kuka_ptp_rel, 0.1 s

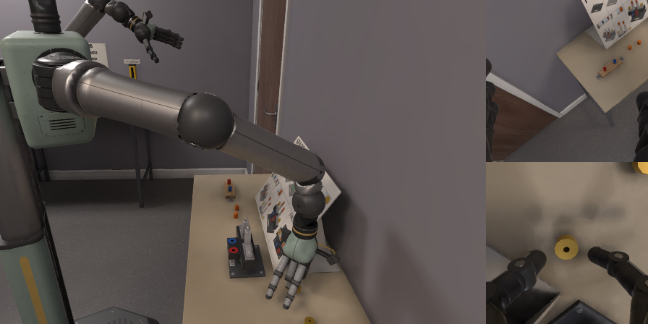R joints 87 58 -120 67 -60 10 -102, 520 -538 38, -2 -2 -100, -91 -41 3, 38, tips 0 -29 145, 23 98 133, 0 27 147, -23 102 130. L joints -36 84 84 131 -70 27 165, 448 308 528, 61 -56 -56, -79 -48 -38, 126, tips 0 76 145, 23 -74 147, 0 -74 147, -23 -74 147. Torso joints 860. Camera 77 -1025 657, 44 80 -41, 88 -47 3

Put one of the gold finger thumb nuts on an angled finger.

R: PTP_REL {A1 -0.68, A2 -0.35, A3 -0.06, A4 -0.54, A5 0.64, A6 0.16, A7 -0.37}
R: GRIP(30.2)
R: SET_thumb({thumb_x 0.0, thumb_y 4.7, thumb_z 0.0})
R: SET_middle({middle_x 0.0, middle_y -3.0, middle_z 0.0})
L: PTP_REL {A1 0.03, A2 -0.05, A3 0.03, A4 0.03, A5 -0.04, A6 0.03, A7 -0.01}
